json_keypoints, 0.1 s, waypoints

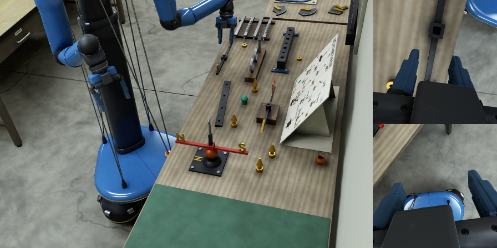R 404 -173 244, 42 6 -91, 3 -100 -5, 94. L 98 540 76, 16 -19 -97, -77 -64 0, 46. Base. Camera 1649 -531 1214, -67 34 -66, 53 85 -9
{"right": {"points": [354.0, -179.6, 353.0, 402.8, -115.6, 247.3, 406.0, -229.4, 241.4]}, "left": {"points": [79.0, 562.0, 192.3, 72.8, 518.6, 75.8, 123.3, 560.8, 76.0]}, "base": [0.0, 0.0, 0.000]}

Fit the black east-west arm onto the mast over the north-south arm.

{"right": {"points": [354.0, -179.4, 353.0, 402.7, -115.5, 247.3, 406.0, -229.3, 241.4]}, "left": {"points": [81.3, 563.2, 169.2, 80.0, 524.0, 52.8, 120.4, 557.9, 52.9]}, "base": [0.2, 0.3, 0.000]}
